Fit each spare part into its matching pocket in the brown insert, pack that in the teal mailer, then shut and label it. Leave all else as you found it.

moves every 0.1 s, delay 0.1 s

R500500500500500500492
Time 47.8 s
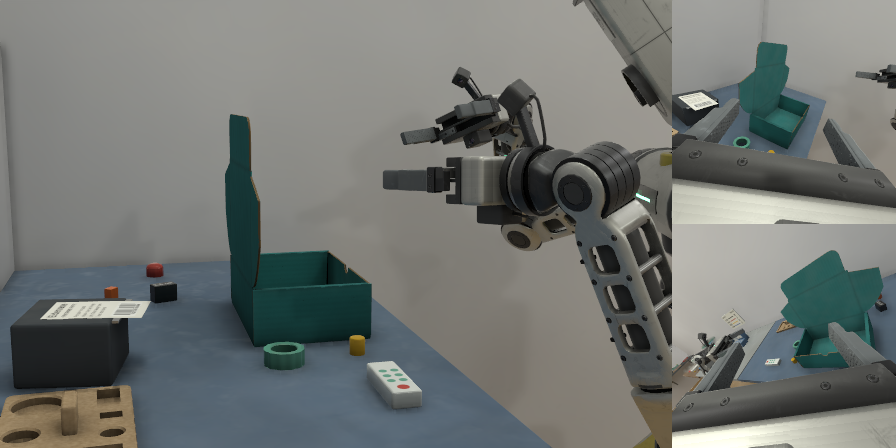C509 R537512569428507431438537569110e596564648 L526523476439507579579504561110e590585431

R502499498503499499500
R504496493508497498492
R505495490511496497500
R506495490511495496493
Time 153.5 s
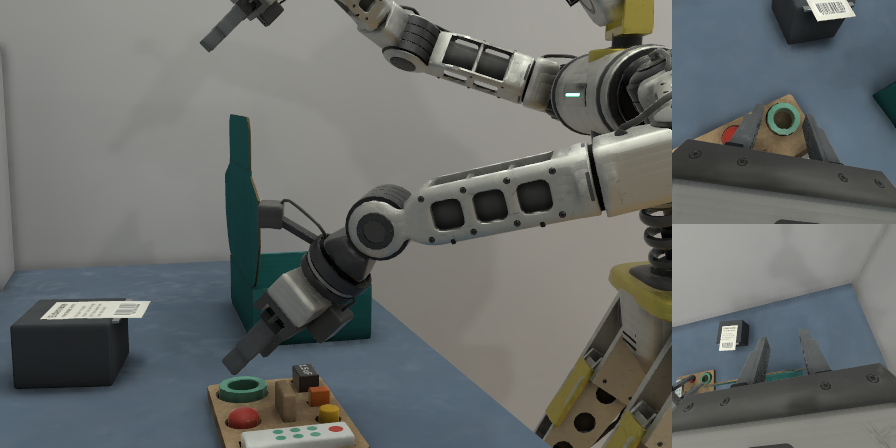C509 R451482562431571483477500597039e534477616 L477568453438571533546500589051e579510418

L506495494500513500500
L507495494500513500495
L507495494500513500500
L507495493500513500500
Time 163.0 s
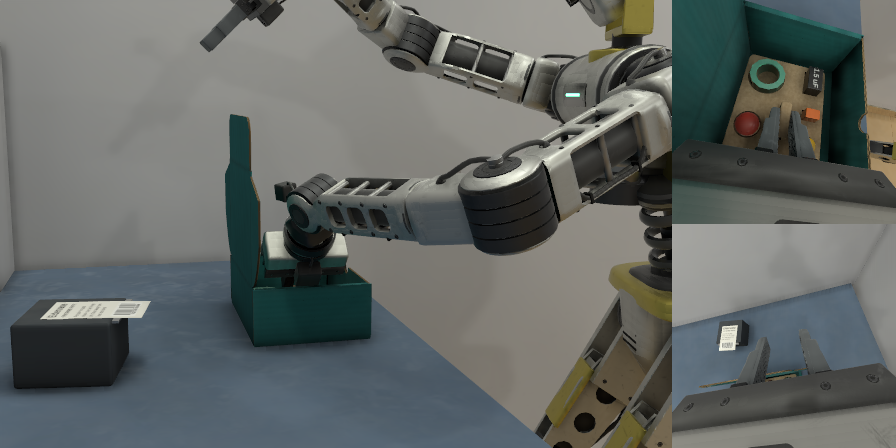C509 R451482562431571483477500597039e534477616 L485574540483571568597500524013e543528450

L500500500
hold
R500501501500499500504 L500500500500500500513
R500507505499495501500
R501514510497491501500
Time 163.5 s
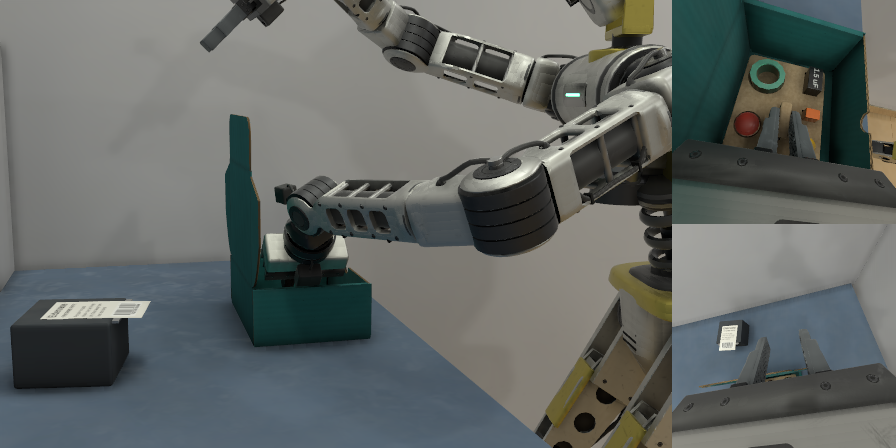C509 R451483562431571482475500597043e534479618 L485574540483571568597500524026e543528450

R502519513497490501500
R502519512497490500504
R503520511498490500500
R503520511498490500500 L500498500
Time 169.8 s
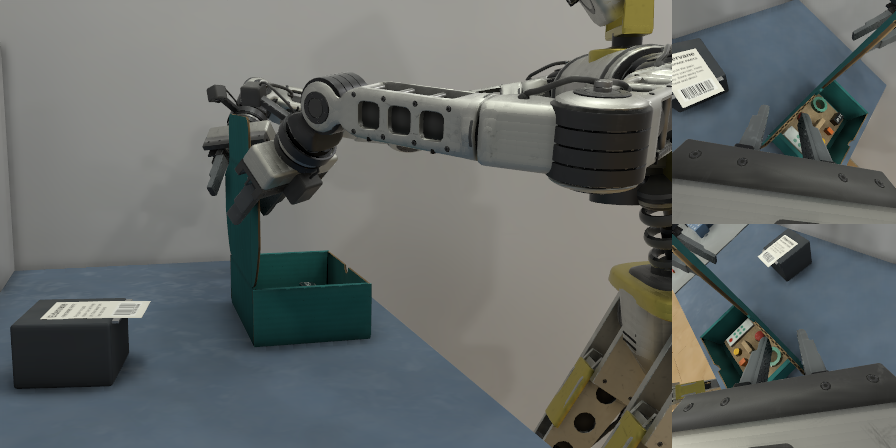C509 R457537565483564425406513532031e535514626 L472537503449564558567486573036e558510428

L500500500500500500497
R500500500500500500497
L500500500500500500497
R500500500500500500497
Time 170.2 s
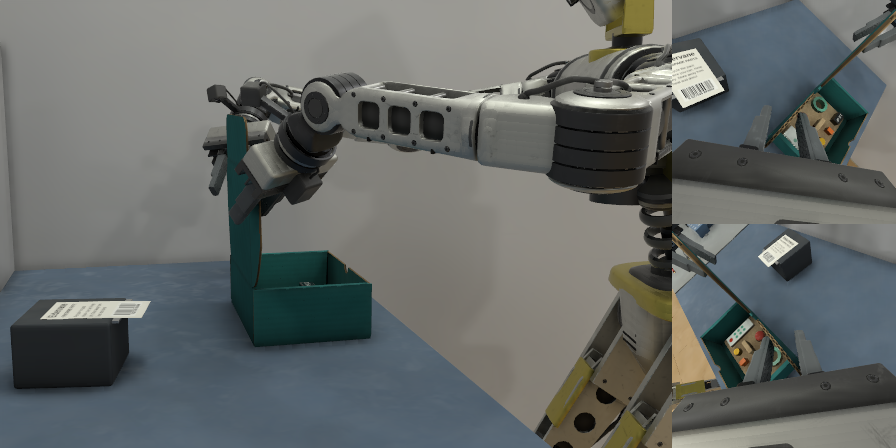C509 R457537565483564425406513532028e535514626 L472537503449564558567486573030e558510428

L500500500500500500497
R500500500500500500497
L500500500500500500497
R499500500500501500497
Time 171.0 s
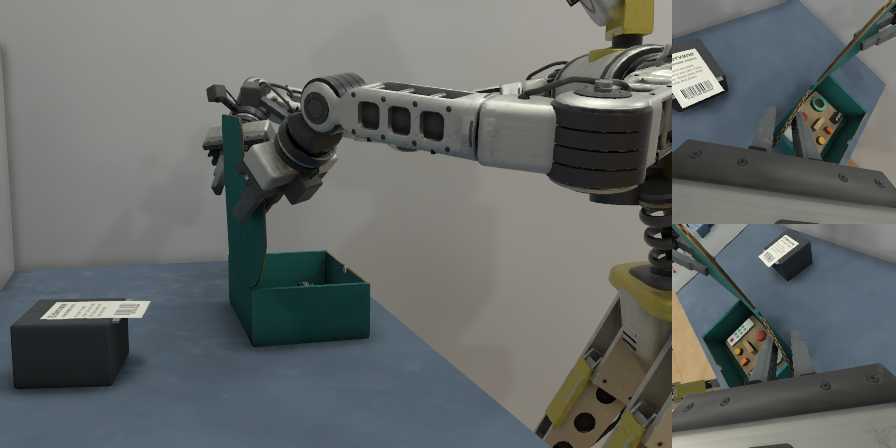C509 R457537565484564425406514532016e534514625 L472537503450564558567486573020e558510428

L500500500500500500497
R499500500500501500497
L499500500500499500497
R499501501501501500497
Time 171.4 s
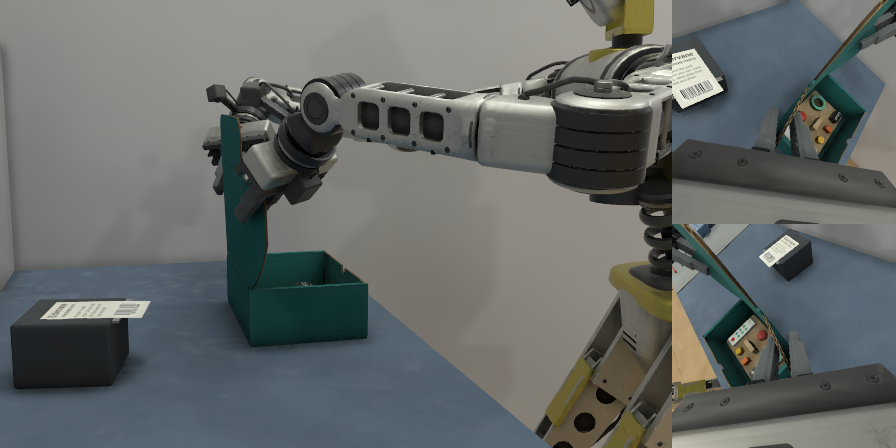C509 R457537565484564425406514532012e534514625 L472537503449564558567486573015e558510428

L500500499500500500497
R500501501500500500497
L500500499500499500497
R499500501500501500497
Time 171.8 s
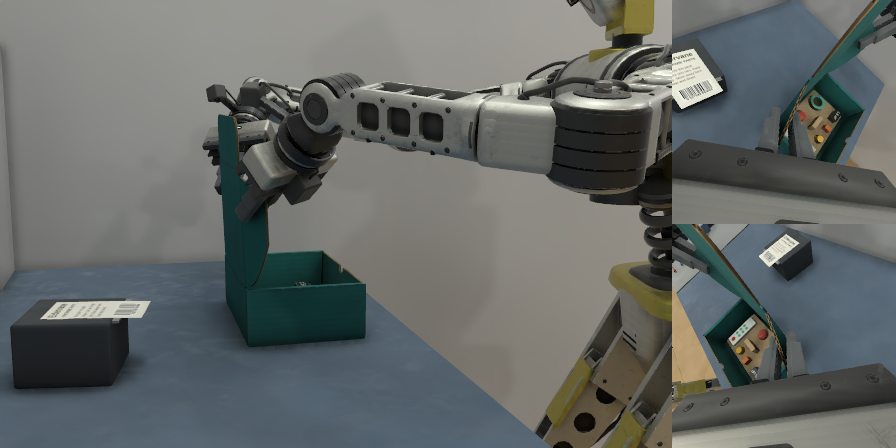C509 R457537565484564425406514532005e534514625 L472537503450563559567486573010e558510428

L500500499499499500497
hold
L500500498500500500497
hold
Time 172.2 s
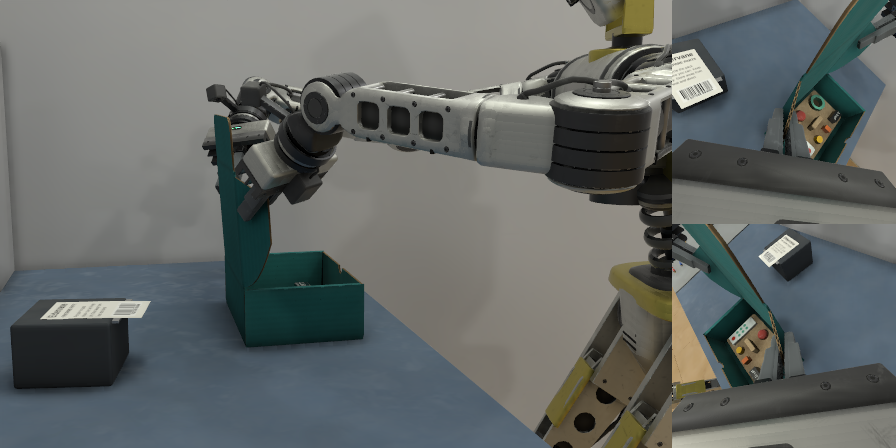C509 R457537565484564425406513532004e534514625 L472537504450564558568487573004e557510429

L500501498501499499500
hold
hold
R502502503505505499500 L504502499497494495508
R506503504510510499500 L507503500493490492500
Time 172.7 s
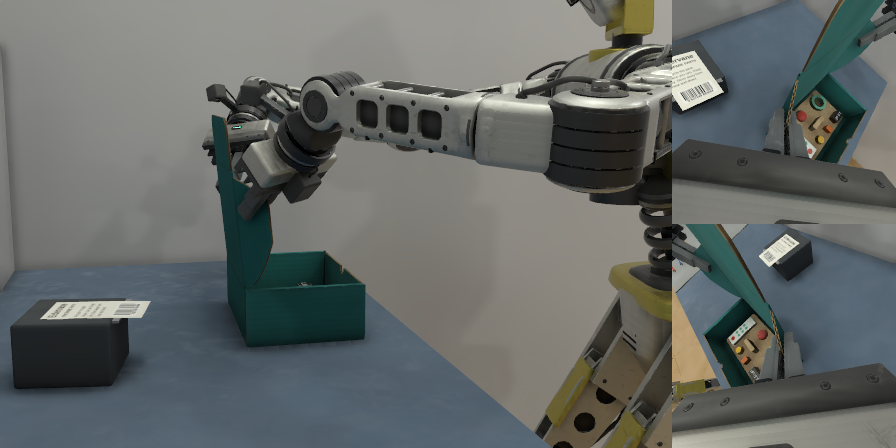C509 R457537565483565426406513532003e535513626 L472537504450565557567488573003e557509429

R508504505513513498500 L509504500490488491500
R508504505514513498500 L509505501489488491500
R508505504514512497500 L509505500489488491500
R508505505514512496500 L509505500489488490500
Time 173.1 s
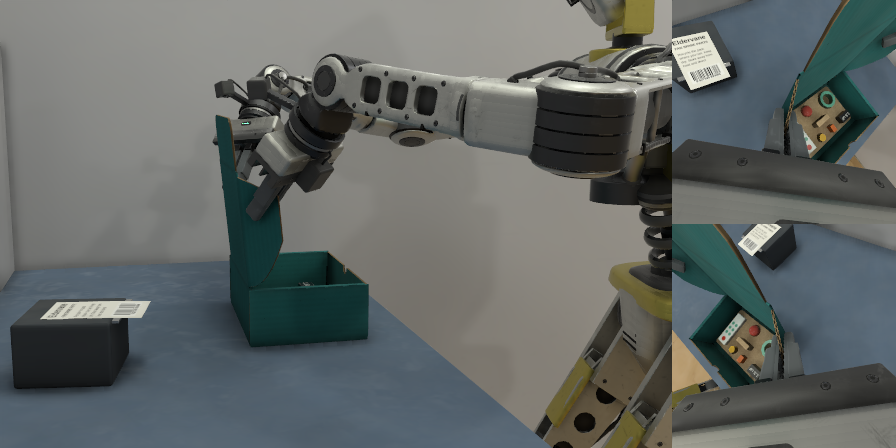C509 R460538566473577442413507549003e536511632 L476538504449577539553492584004e552505432

R508505504513513495500 L508505501490487489500
R509505504512514494500 L508505501492486489500
R510506504511514494500 L509505501493486489500
R510506503511514494500 L509505502493486490500
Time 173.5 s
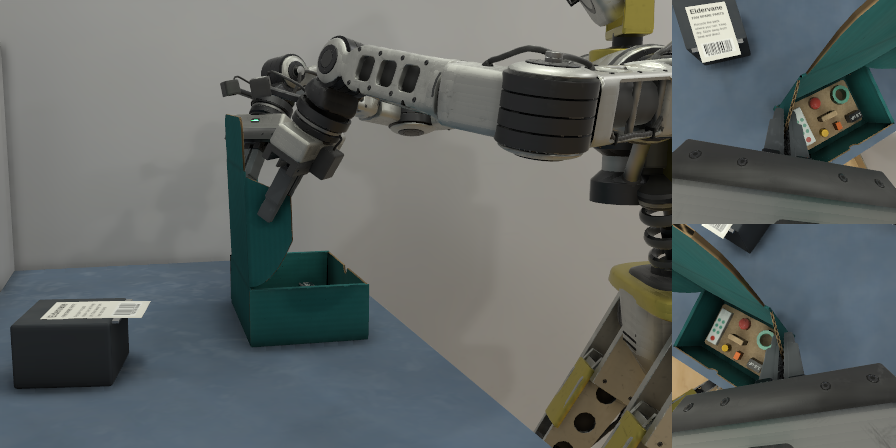C509 R464539566469587461424502565003e536506631 L479539505455587520536498593004e546502438

R510506502509515495500 L509505503494485492500
R510506501507515496500 L509506503495484494500
R511507501504516499500 L509506504497483497500
R511507500501518501500 L508506505498482500500
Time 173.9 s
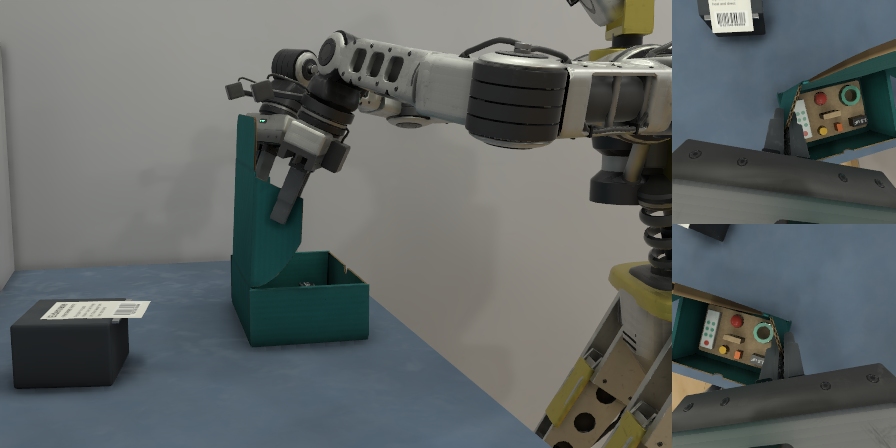C509 R467540567467592478439497579003e535504630 L483540507460592505516502599004e541501444

R511507499499518501500 L508506506499482502500
R511507498498518501500 L507507506500482503500
R511508498497518501500 L507507507501482503500
R511509497496517502500 L508508507502483504500
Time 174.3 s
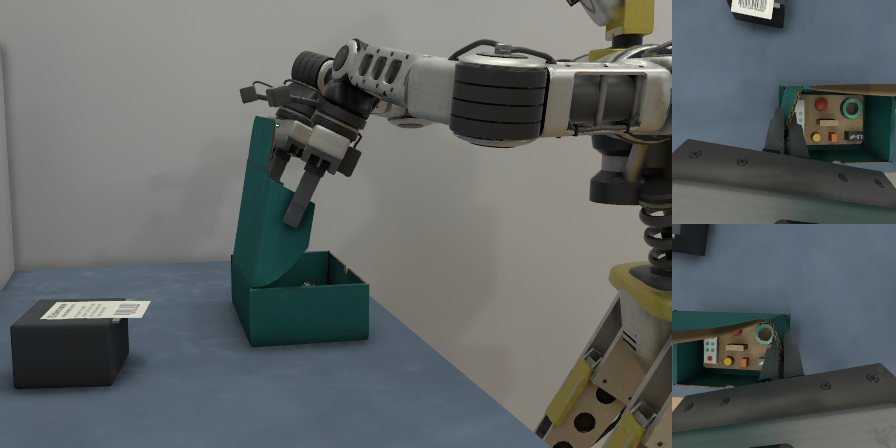C509 R472542566458590485461497592003e536505632 L486542510457590494491503600003e538502448

R513513499495514505500 L511512507501485507500
R516518500494511509500 L514516506500489511500
R517522502494506512500 L515520505498494513500e499510502
R515523503495502513500 L514521503497498514500e499509504
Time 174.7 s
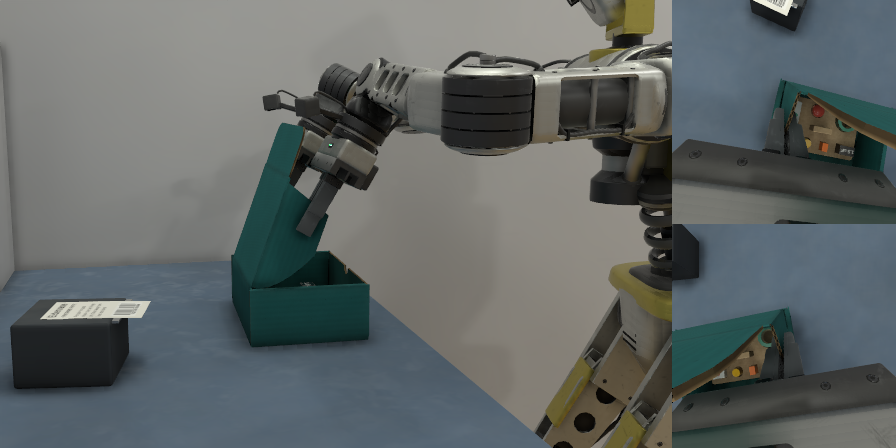C509 R477546566445583488478500598003e540510638 L491547513446583487474498596003e537505450

R512524504496499514500 L512522502495500515500
R510523503496498514500 L510521501495500514500
R506516502497499509500 L506514501497500509500
R503508501
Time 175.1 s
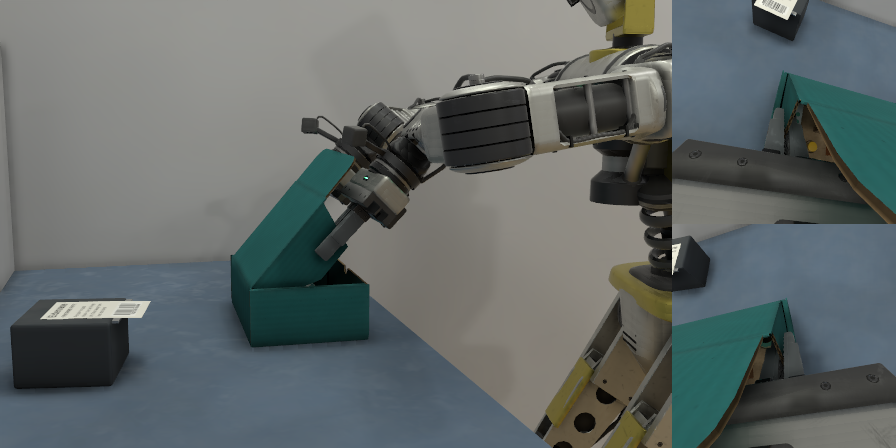C509 R482554567429568483477500597003e546518644 L496555514429569483475498597003e536510452

hold
hold
R501503500500500499517
hold
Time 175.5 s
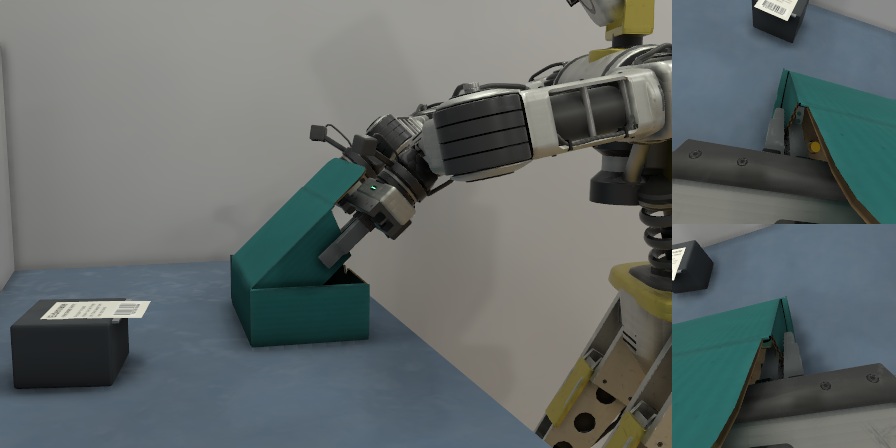C509 R482555567428568483477500597017e546518644 L496555514429568482475498597003e536510452

hold
hold
R505495502
R515485506
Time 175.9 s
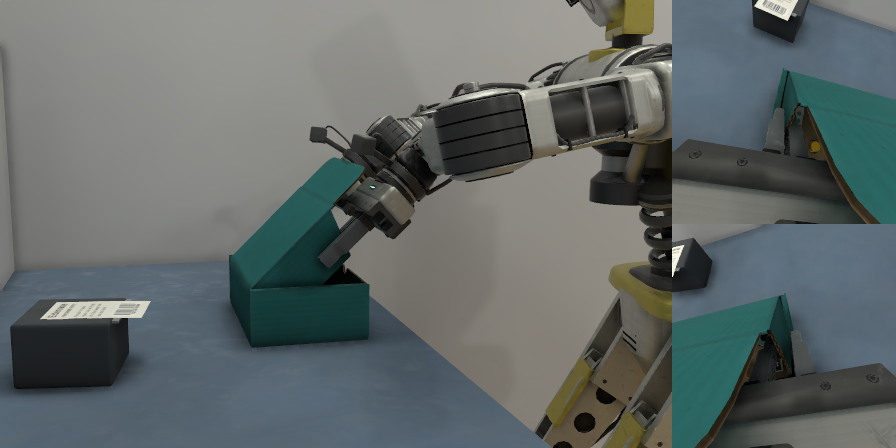C509 R483555567429568483477501597020e546518645 L496555514429568482474499597003e536510452

R525477508500500499500
R530474508500502496500e505483512
R529478504500504493500
R525485499501505490500
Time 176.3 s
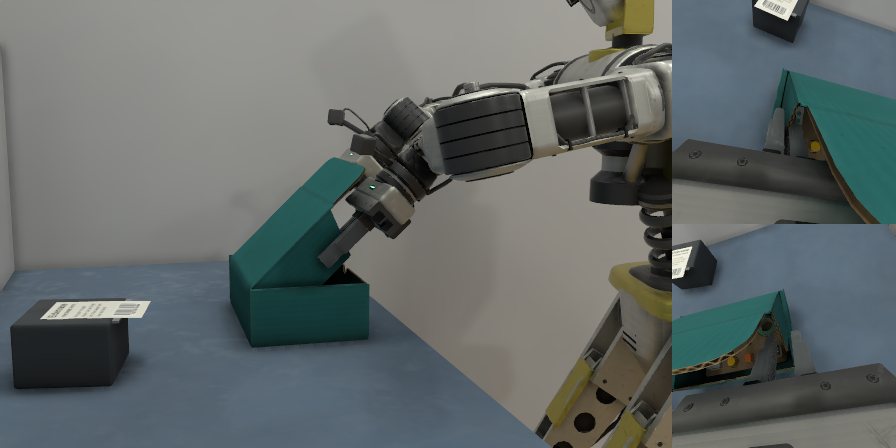C509 R495545570432571484480502598020e548512649 L496555514429568482474498597003e536510452

R521490495501506488500
R518489493500507487500
R517488493499508488500
R517487492499508488500
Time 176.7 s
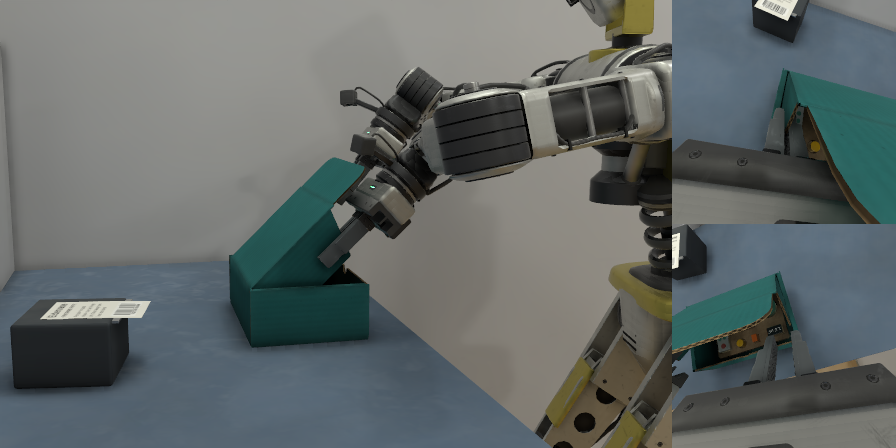C509 R502541568443581490488504599020e543508643 L496555514429568482474499597003e536510452

R515485491498508489500
R514484490498509490500
R512484489497510491497e489486483
R511483489497509491500e491479486
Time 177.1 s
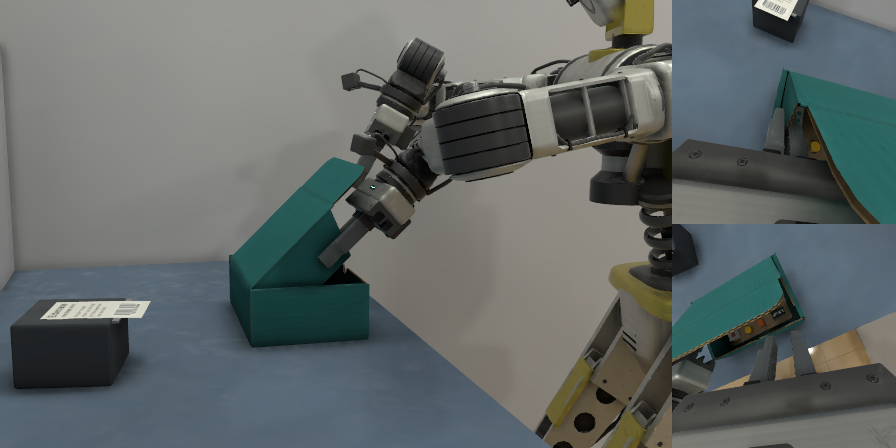C509 R509534564455589494502508600017e538503636 L496555514429568482474499597003e536510452

R509483489497509492500e494475489
R507484488496510493500e495475488
R506486487495510494500e496480488
R505486486495510494500e497481490
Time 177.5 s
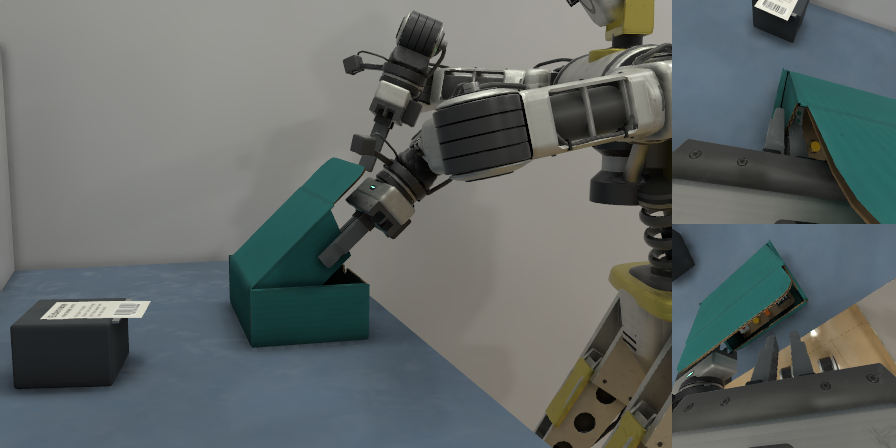C509 R512526558465593494519513597017e536493631 L496555514429568482474499597003e536510452

R504487486495510495500e497484488
R502488486495510496500
R500489484495509497500
R498490482495509498500
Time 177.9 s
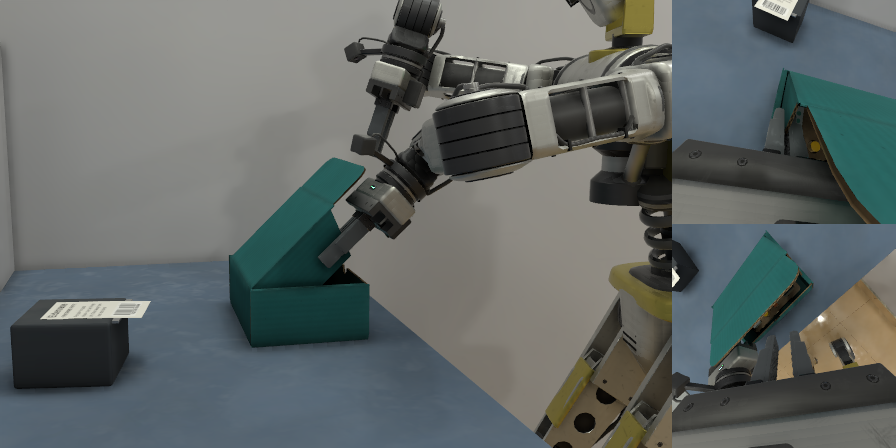C509 R514522553470595493533518593017e534489626 L496555514429568482474499597003e536510452

R497491479495508499497
R495493478495507500500
R493494478496505502500
R492494477498504504500
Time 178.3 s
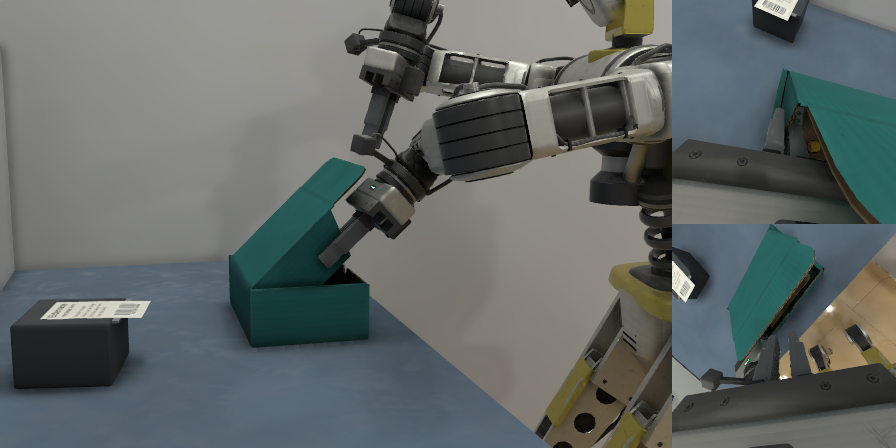C509 R512518544470595490543523587014e532487618 L496555514429568482474499597003e536510452

R492494475499503505500
R491494472499503507500
R492496477500502507500
R496498488
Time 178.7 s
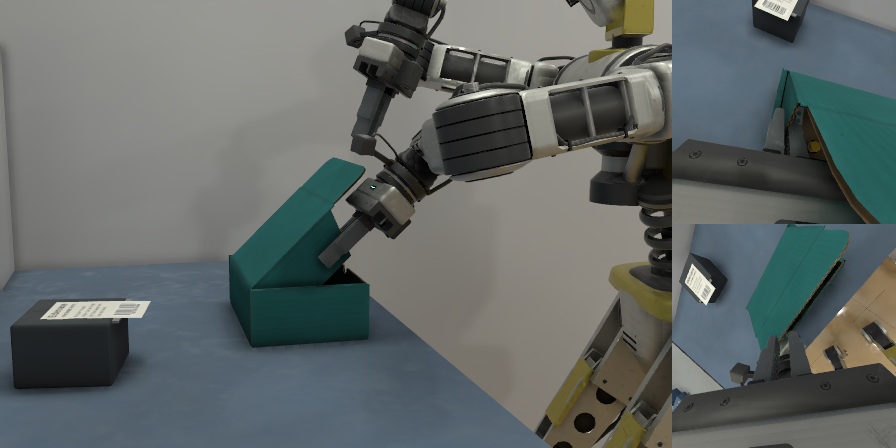C509 R508516533461591490545529585014e531483608 L496555514429568482474499597003e536510452

R498500497
hold
hold
hold
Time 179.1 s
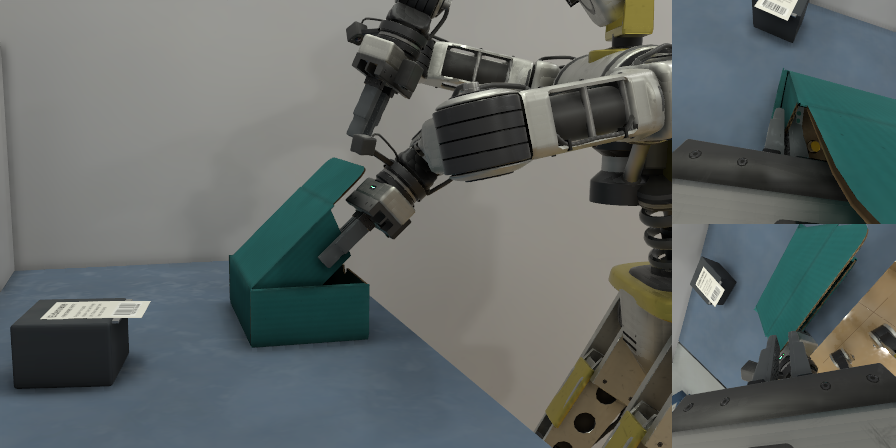C509 R508516532460591490545529585014e531483607 L496555514429568482474499597003e536510452

R498508499499501501500
R496517497499501502500
R494522497500500502500
R494520497500500502500 L500501500500500500517
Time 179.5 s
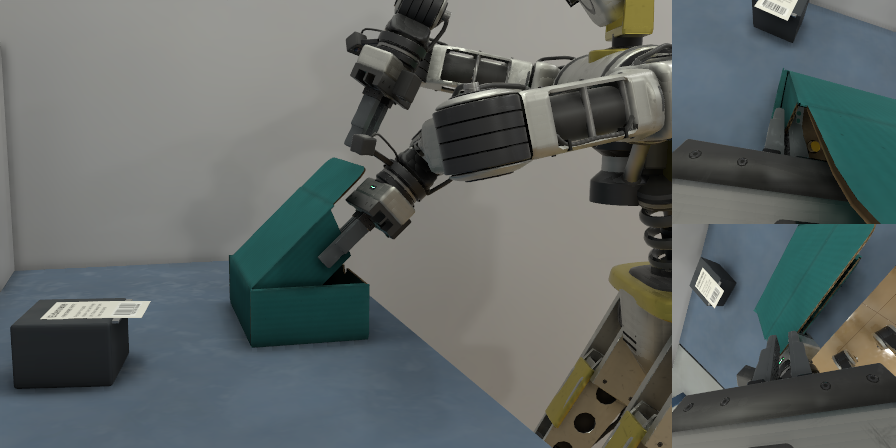C509 R506521531458590490545530584014e530486607 L496555514429568482474499597003e536510452

R497513498499500502500
hold
hold
L501498500
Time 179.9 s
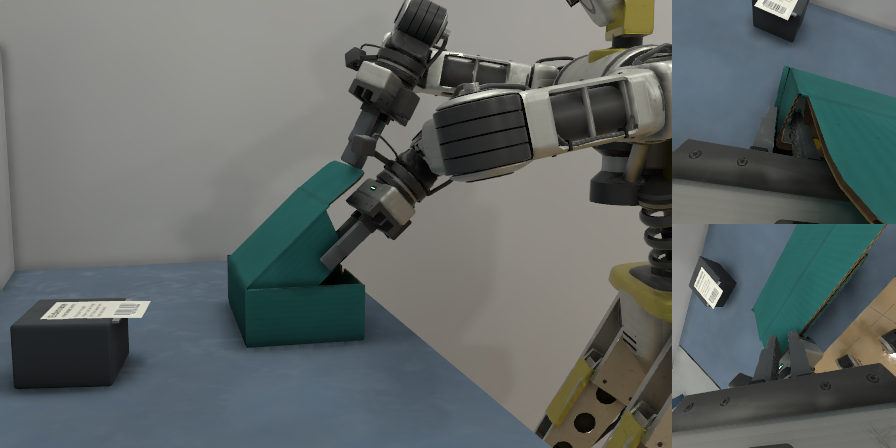C509 R506524530456589489544532584014e530488607 L496555514429568482474499597020e536510452

L510489501e497485503
L521480502500500499500e495472505
L526474498500501497500e499469498
L526473492500502495500e506469489
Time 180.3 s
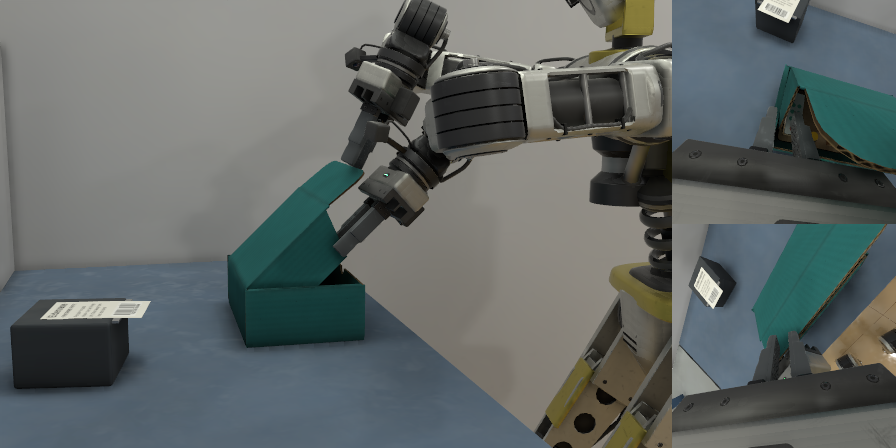C509 R506524530456589489544532584014e530488607 L504547514431570483476499597020e536501452

L519477484501503492500e515473478
L512484479502504489497
L506486476502506488500
L504486475502507488500
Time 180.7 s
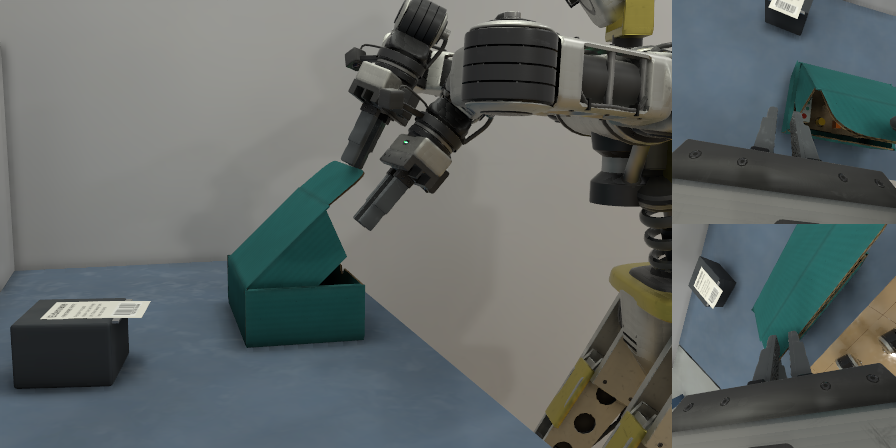C509 R506524530456589489544532584014e530488607 L509539505441580490483500598017e544493440

L501486476501508489500
L498486477501510490500
L496487480501511491500
L494487482500512492497
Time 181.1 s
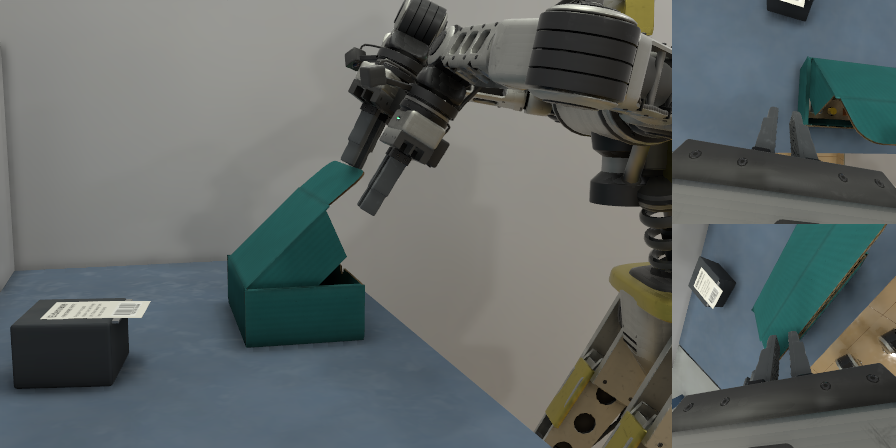C509 R506524530456589489544532584014e530488607 L509534496451587498495500600017e557492429

L491489486500513494500
L489491488500513496500
L488493490499513497500
L487494492499514498497
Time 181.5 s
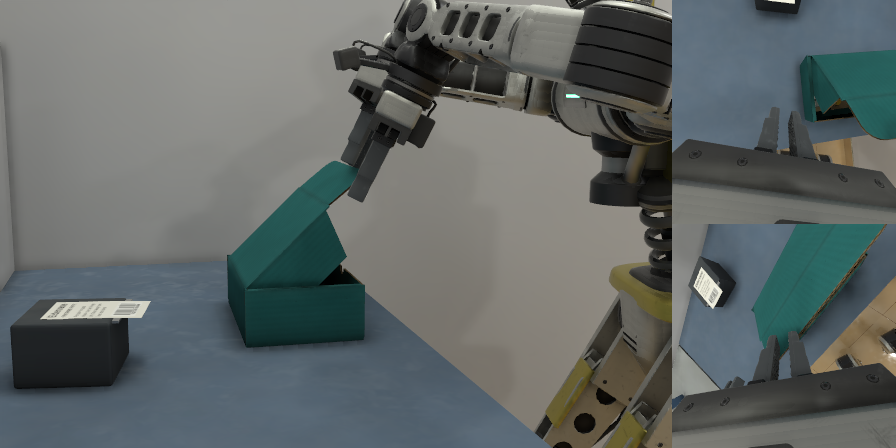C509 R506524530456589489544532584014e530488607 L504530491458591507517500599011e562492425

L486496493500514498500
L486498495500512499500
L491499497500508500500
hold
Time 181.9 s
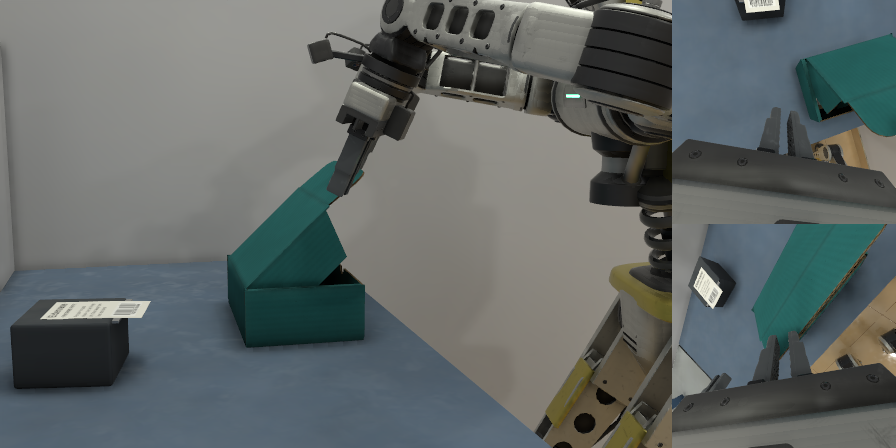C509 R505524530456589489544532584014e530488607 L500529489461591513531500595011e563493425

hold
hold
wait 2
L500501501
hold
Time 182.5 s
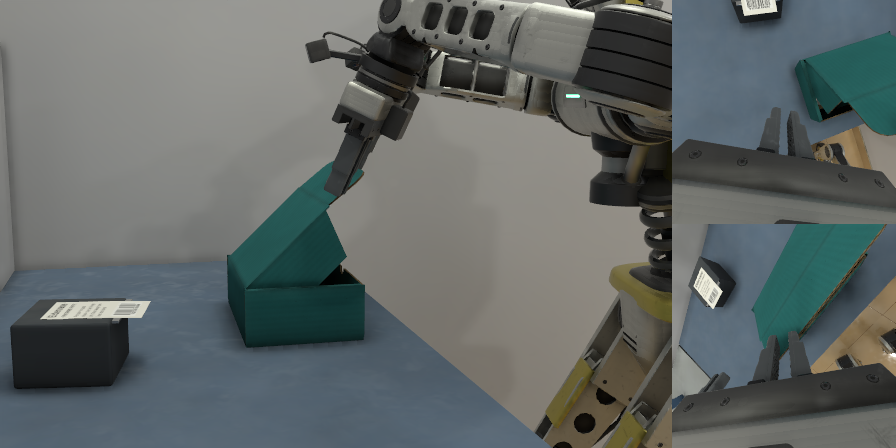C509 R505524530456589489544532584014e530488607 L500529489461591513531500595011e563493425

hold
hold
L493501499500505500503
L486501499500511500497e497498502
L483502499500514500497
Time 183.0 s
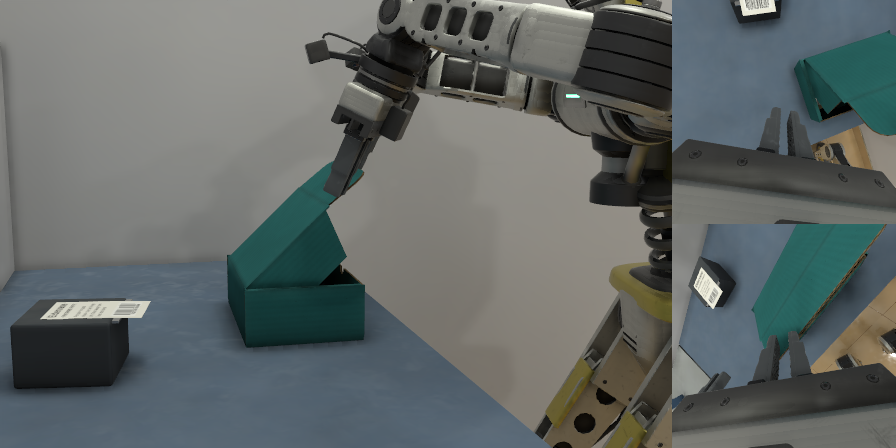C509 R505524530456589489544532584014e530488607 L498529489461591515536500593009e563493425

L483502500500514500500
L483505500500513500500
L482505501500513500497
L482507503500513500500
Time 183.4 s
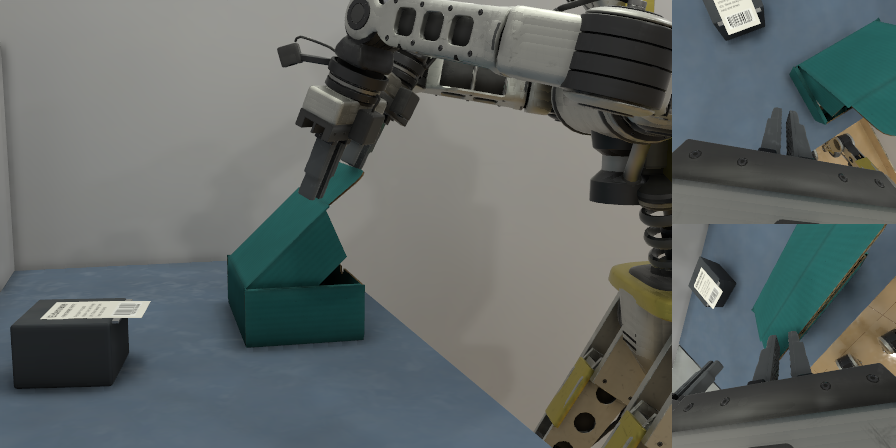C509 R505524530456589489544532584014e530488608 L491530489465591522554500584008e559494427

L482508504500513501500
L482509505500513501506
L481510506500513501500
L480511508501513501497
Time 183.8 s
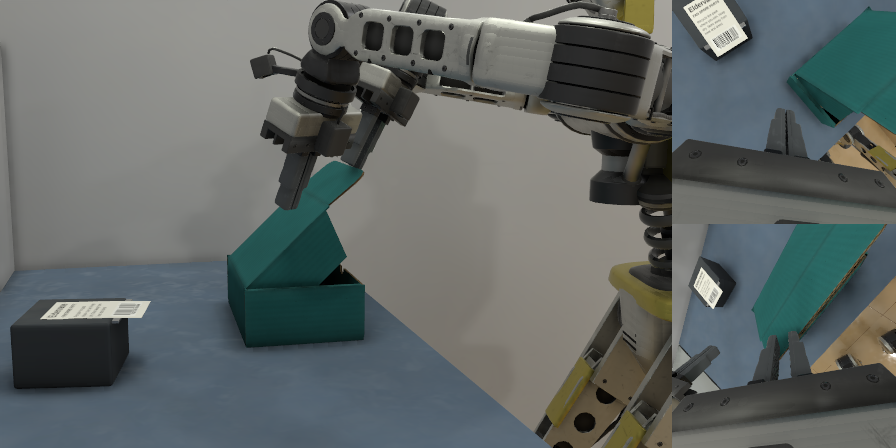C509 R505524530456589489544532584014e530488607 L483534491470591529569500572003e554495431

L480513508501513501500
L481514509501513501500
L481515511501513501500
L482516513501512501500
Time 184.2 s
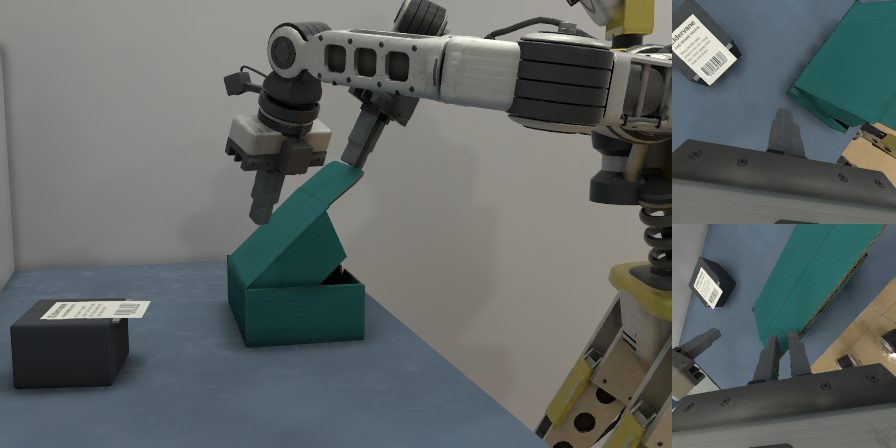C509 R505524530456589489544532584014e530488607 L475539494475590535582500558000e547498436

L482517513502512501500
L483518514503512502500
L484519514504512502500
L486519515505512503500
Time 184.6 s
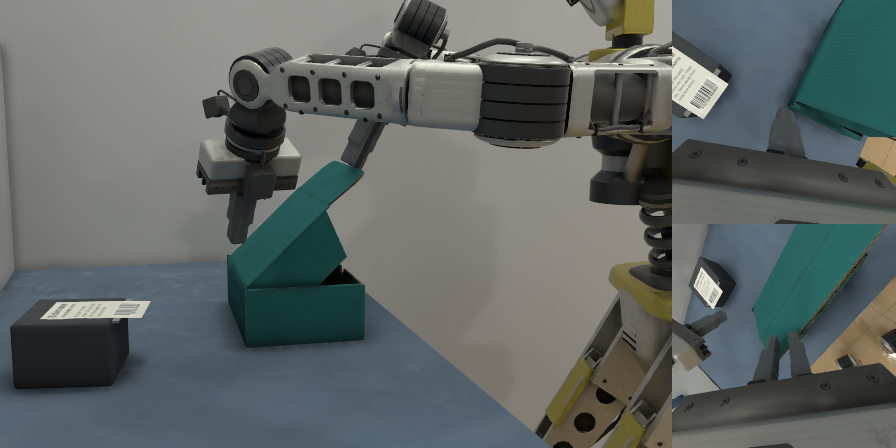C509 R506524530456589489544532584014e530488607 L467548501481588544592500540000e541503444

L488520515506512503500
L491521514507512502500
L493521514508512502500
L495522513509511503500
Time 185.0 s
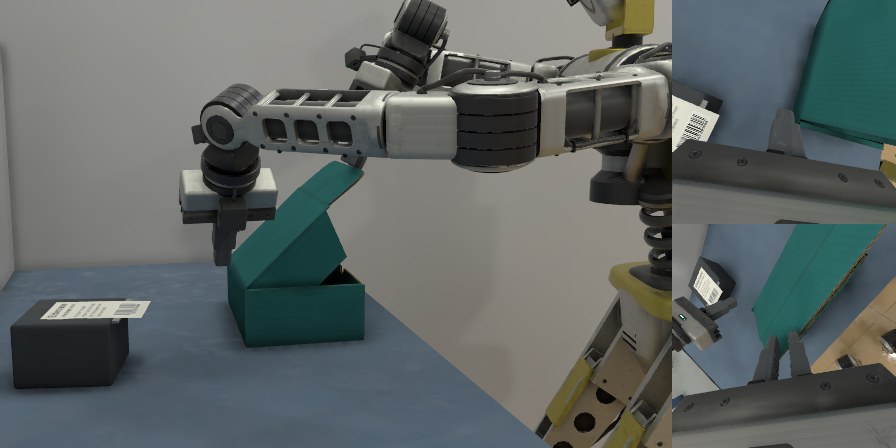C509 R506524530456589489544532584014e530488607 L463557507488582555597499523000e537510451

L497522512511511503500
L500522510511511502500
L501520509511511501500
L501512506507507501500
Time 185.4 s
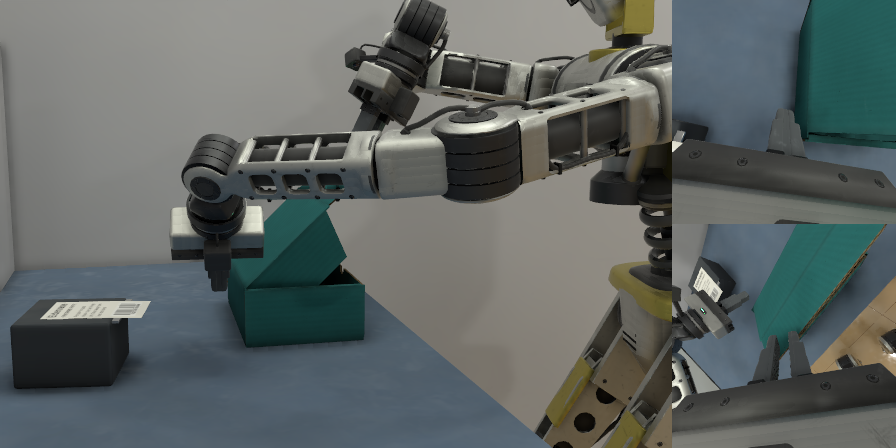C509 R506524530456589489544532584014e530488607 L462565511494574567600500509000e535518458

hold
hold
hold
hold
hold
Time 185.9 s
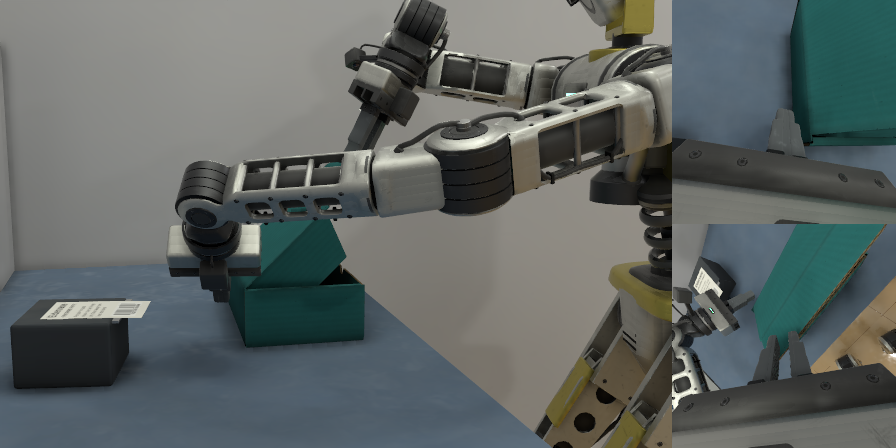C509 R505524530456589489544532584014e530488607 L462567512496571571600500505000e535519460

L499500499
hold
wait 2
R503506501499501504500 L507507506500501500500
R507512502498501508500 L512513511
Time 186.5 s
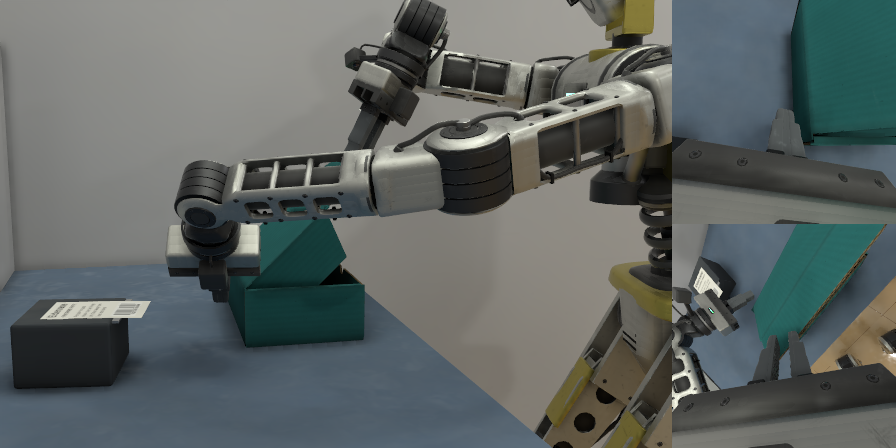C509 R506525531454588489544533583014e530488608 L463567513497571571600500504000e535520459

R508515503498501510500 L509512508500501500500
R508515503498501510500 L503504503
R507516502498501509500
R505518502498500509500
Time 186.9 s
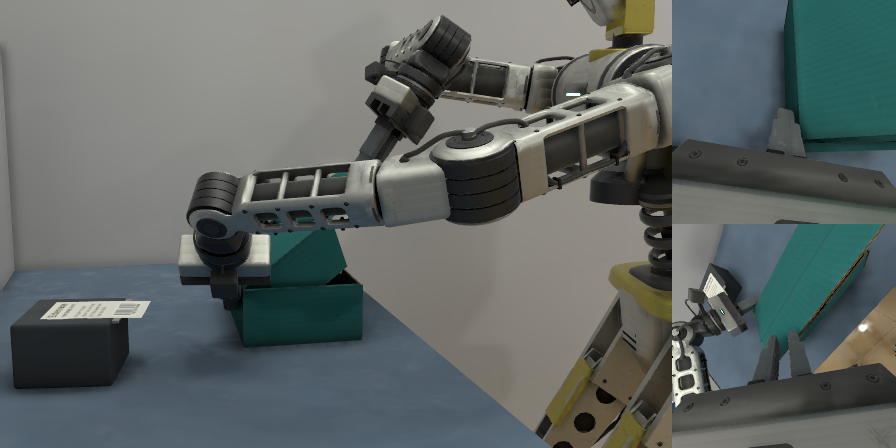C509 R510530532443581487540541582014e530491610 L465570515497571571600501504000e536521458

R503518501498500509500
R502519501498500509500
R500520500497500509500
R497520499497500509500
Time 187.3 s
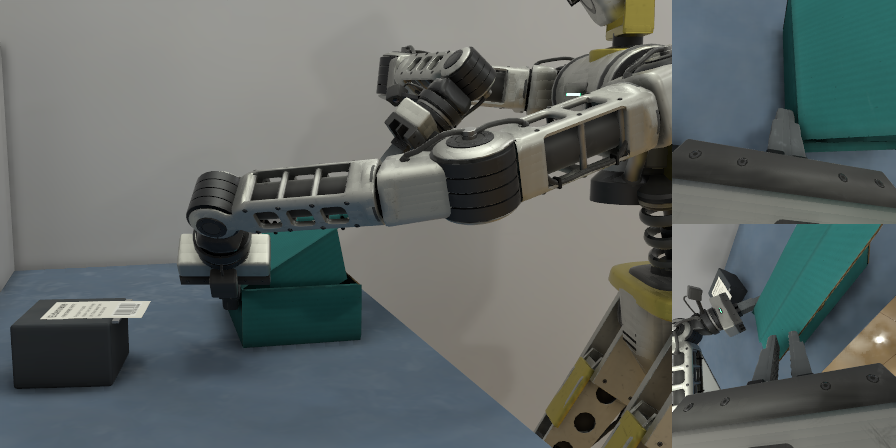C509 R513536532434573485535548581014e529495610 L465570515496571571600501504000e536521458

R495520499498500509500
R494519499498500509500
R493512498
R495505499499500503500
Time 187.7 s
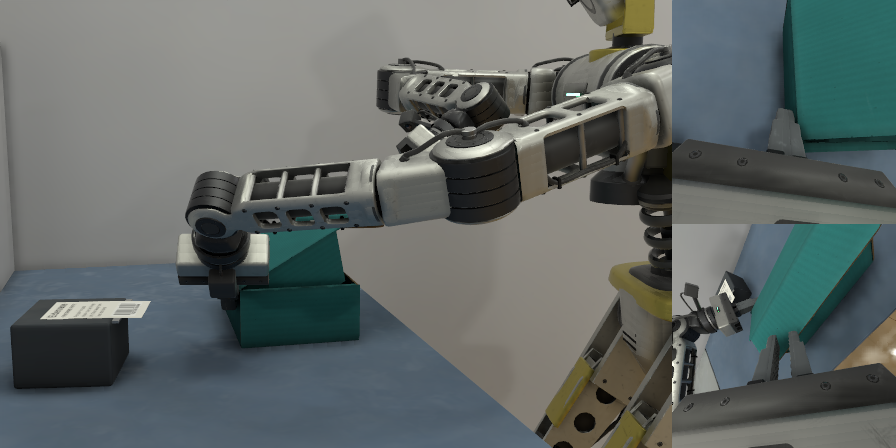C509 R513544532426565483529553580014e529499609 L465570514496571570600501505000e536521458

R497501499
hold
R497501499
R492507498
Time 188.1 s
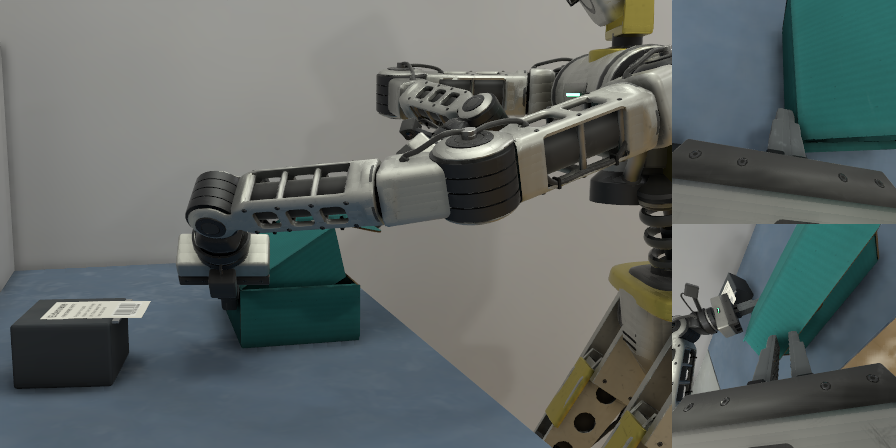C509 R512544532425564483528554579014e529499609 L465570514496571570600501504000e536521458

R488512498
R486515498499499502500e501505500
R487516498
R487516497
